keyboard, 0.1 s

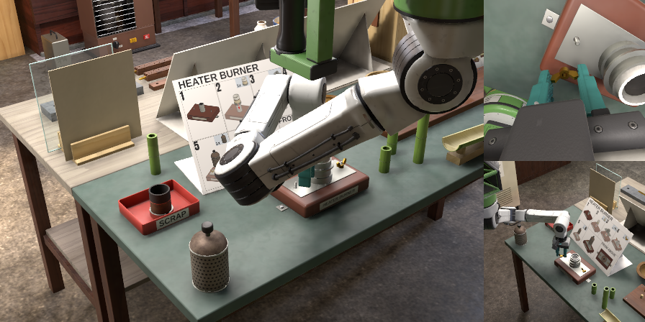R 134 818 1284, 1 100 0, 29 0 96, 35. Base. Camera 911, -1 51 86, 100 3 0

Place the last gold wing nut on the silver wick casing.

> a7 f3 w7 q5 x8
